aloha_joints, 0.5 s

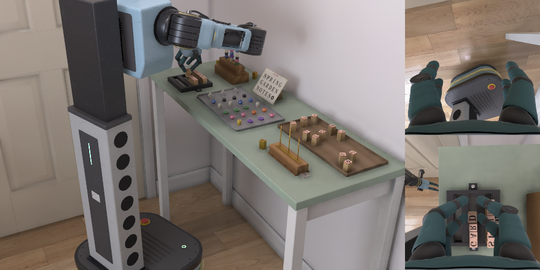R joints 73 16 -90 101 65 -62 108, 417 116 892, 15 44 -88, 94 -35 -2, 14, tips 19 -15 131, 19 15 131, -19 15 131, -19 -16 131. L joints 15 48 -102 63 -155 14 44, 145 378 464, 0 0 -100, 87 -49 0, 112, tips 19 66 131, 19 -66 131, -19 -66 131, -19 66 131. Torso joints 696. Base. Camera -977 -1303 1626, 64 61 -47, 69 -73 -1
[0.265, 0.839, -1.782, 1.091, -2.707, 0.251, 0.776, 1.00, 0.019, 0.066, 0.131, 0.019, -0.066, 0.131, -0.019, -0.066, 0.131, -0.019, 0.066, 0.131, 1.266, 0.275, -1.565, 1.758, 1.137, -1.077, 1.885, 0.12, 0.019, -0.015, 0.131, 0.019, 0.015, 0.131, -0.019, 0.015, 0.131, -0.019, -0.016, 0.131, 0.696, 0.000, 0.000, 0.000]

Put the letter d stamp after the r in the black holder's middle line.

[0.265, 0.839, -1.781, 1.091, -2.707, 0.251, 0.776, 1.00, 0.019, 0.066, 0.131, 0.019, -0.066, 0.131, -0.019, -0.066, 0.131, -0.019, 0.066, 0.131, 1.264, 0.285, -1.565, 1.762, 1.138, -1.075, 1.880, 0.13, 0.019, -0.015, 0.131, 0.019, 0.015, 0.131, -0.019, 0.010, 0.129, -0.019, -0.011, 0.130, 0.696, 0.000, 0.000, 0.000]
